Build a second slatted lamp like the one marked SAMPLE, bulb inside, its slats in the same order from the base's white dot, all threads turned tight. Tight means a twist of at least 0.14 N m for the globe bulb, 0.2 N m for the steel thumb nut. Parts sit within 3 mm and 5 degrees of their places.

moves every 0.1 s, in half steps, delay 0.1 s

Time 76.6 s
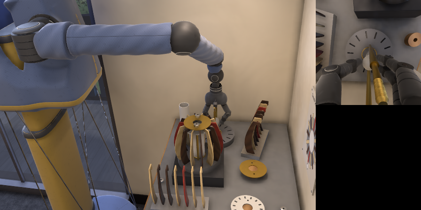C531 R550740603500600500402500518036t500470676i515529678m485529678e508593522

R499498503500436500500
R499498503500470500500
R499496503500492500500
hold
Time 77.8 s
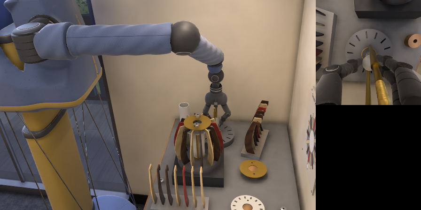C531 R550740603500600501405499530030t500474676i515527678m485526678e508593522

R498496501498576501500t500511497i500489497m500490498
R498496501500548500500
hold
hold
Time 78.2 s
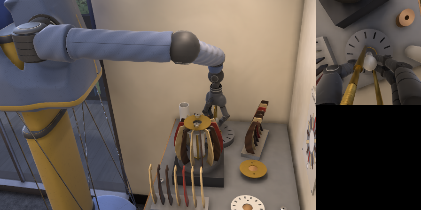C531 R550740603500600500427500568029t500475676i515526678m485525678e507600518

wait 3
R498494501
hold
hold
Rt500508498i500492498m500493498
Rt500503499i500497499m500498499
Rt500499500i500501500m500501500
Rt500498500i500502500m500502500
Rt500498500i500502500m500502500
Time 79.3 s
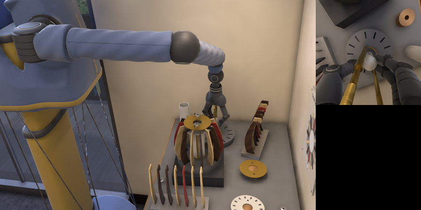C531 R550740603500600500426500568032t500473676i515528679m485527678e507600518

R499496503
R499498503500496500500
R499498503500466500500
R499498504500434500500e507470525
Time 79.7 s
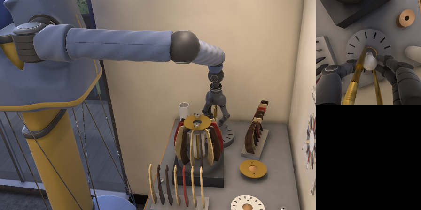C531 R550740603500600500424500564035t500472676i515530679m485529678e507600518

R498498505500420500500
R498496505499416498500
R497496503500416500500t500499500
R499496504500422500500e504468528
